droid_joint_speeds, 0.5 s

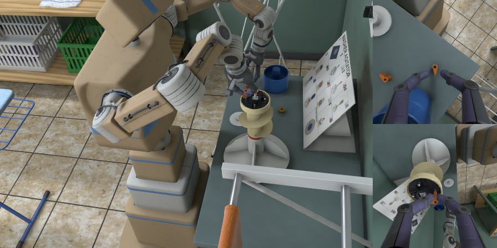R joints 128 9 -96 95 -67 31 23, 371 -11 369, 9 29 -95, -96 28 -1, 3, tips 0 -9 146, 0 10 147. L joints 91 54 -123 79 -64 23 64, 324 427 48, -24 -20 -95, -63 78 0, 22, tips 0 19 146, 0 -19 147. Torso joints 492. Base. Camera 542 -1032 1325, -25 65 -72, 97 23 -13

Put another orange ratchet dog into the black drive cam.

[-0.03, 0.02, -0.01, 0.01, 0.01, -0.01, -0.01, 1.00, 0.000, 0.000, 0.000, 0.000, 0.000, 0.000, 0.00, 0.00, 0.00, 0.01, 0.00, 0.00, 0.01, 0.83, 0.000, 0.000, 0.000, 0.000, 0.000, 0.000, 0.000, 0.000, 0.000, 0.000]
